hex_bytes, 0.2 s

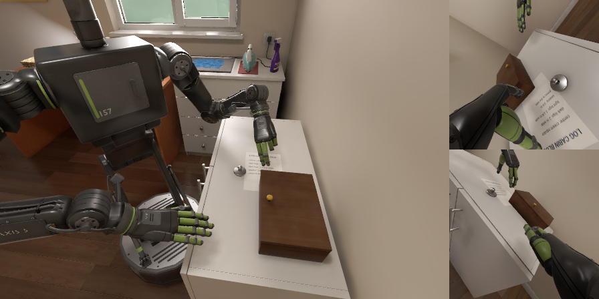R -143 523 260, 11 99 2, 97 -11 21, 29, tips 55 104 74, 26 143 96, 4 153 102, -18 145 98, -40 123 86. L 150 506 578, 30 95 -6, 12 3 99, 96, tips 15 12 123, 23 -106 124, 6 -106 125, -10 -40 67, -21 -39 59. Camera 581, -1 65 76, 100 1 0

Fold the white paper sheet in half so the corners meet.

800800800800800800B1280080080080080080080080080080080080080080080080980E81A8048427FC000800800800800800800800800800800800800800800800
